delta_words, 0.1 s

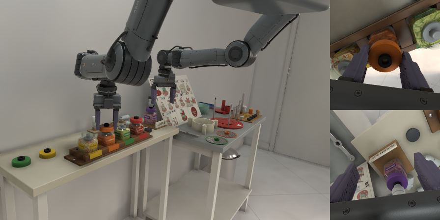R 9 257 1198, 0 100 0, -85 0 -53, 94. L -198 305 905, 0 100 0, 94 0 34, 53. Base. Camera 1220, 2 24 97, 100 -7 0

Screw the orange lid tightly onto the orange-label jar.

R right 0 L right 1 down 1 tipaway 0 open 15 B500500500
